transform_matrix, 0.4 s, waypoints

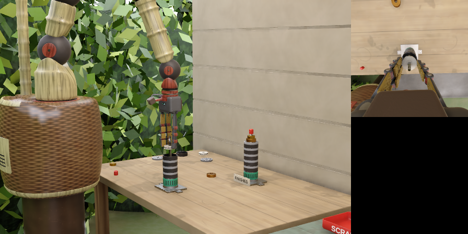R 380 -274 185, -1 1 -100, -1 -100 -1, 45. Base. Camera -653 -1913 581, 54 83 -15, 84 -54 -1
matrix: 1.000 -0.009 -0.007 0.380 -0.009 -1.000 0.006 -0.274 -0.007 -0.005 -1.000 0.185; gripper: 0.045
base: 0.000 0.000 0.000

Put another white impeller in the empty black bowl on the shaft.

matrix: 1.000 -0.009 -0.002 0.380 -0.009 -1.000 0.001 -0.274 -0.002 -0.001 -1.000 0.156; gripper: 0.056
